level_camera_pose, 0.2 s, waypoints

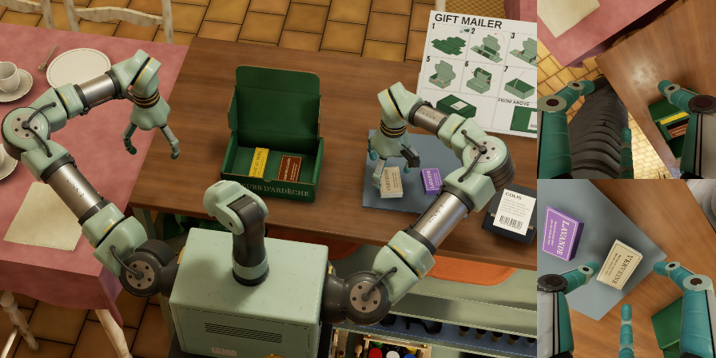R 256 1479 1176, -1 100 -1, -100 -1 -2, 86, tips 0 -51 147, 44 26 147, -44 26 147. L -305 1381 1192, 1 100 0, 17 0 98, 99, tips 0 58 147, 50 -29 147, -50 -29 147. Base. Camera 1555, -2 79 61, 100 3 0
R564870544499600499400499498086t500500500i500500500m500500500 L424845548501600500517500598099t500500500i500500500m500500500 B500500500

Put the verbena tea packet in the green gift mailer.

R566871545500600500400500497086m501500500 L423845548501600500517500599100t500499500m500501500
